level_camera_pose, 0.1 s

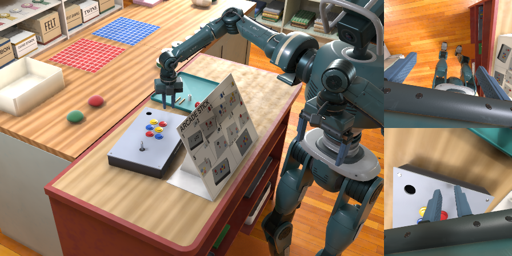R -72 1018 1502, 0 100 1, 98 0 19, 24. L 337 688 838, 0 100 0, -64 0 77, 110. Base. Camera 1114, 1 60 80, 100 -2 0
R482755626500600501598500519024 L584672459500600500436500577110 B500500500

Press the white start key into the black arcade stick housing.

R491753636500600501598500519024 L584672460
